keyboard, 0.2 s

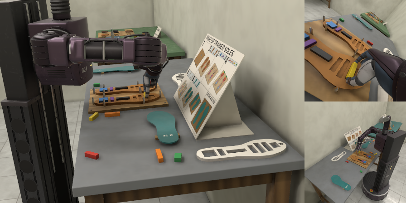R -50 464 1374, -17 98 -6, -14 4 99, 31, tips 12 9 104, 12 69 105, 5 38 53, -8 36 47, -18 35 42. Base. Camera 502, -2 34 94, 100 5 0

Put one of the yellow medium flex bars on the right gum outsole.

> a3 f3 s2 i4 l8 x15 thumb 0 -4 1 index 0 3 1
